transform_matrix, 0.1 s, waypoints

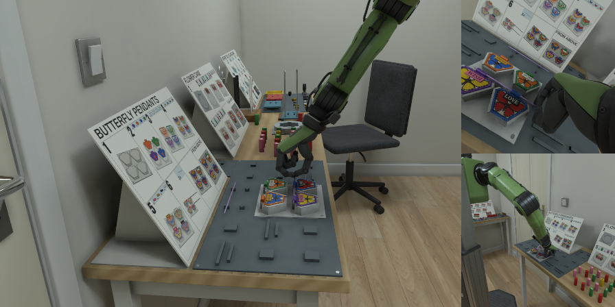R 223 -464 18, -1 13 -99, 91 -41 -6, 0, tips 18 39 106, 20 51 108, 7 44 66, -10 39 58. Base. Camera 658 392 421, -28 -90 -32, -95 31 -6
matrix: 0.414 0.910 -0.008 0.223 0.903 -0.410 0.126 -0.464 0.112 -0.060 -0.992 0.018; gripper: 0.000; thumb: 0.018 0.039 0.106; index: 0.020 0.051 0.108; middle: 0.007 0.044 0.066; ring: -0.010 0.039 0.058
base: 0.000 0.000 0.000

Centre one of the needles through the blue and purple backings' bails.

matrix: 0.413 0.910 -0.009 0.226 0.904 -0.409 0.126 -0.458 0.111 -0.060 -0.992 0.018; thumb: 0.019 0.042 0.104; index: 0.020 0.048 0.106
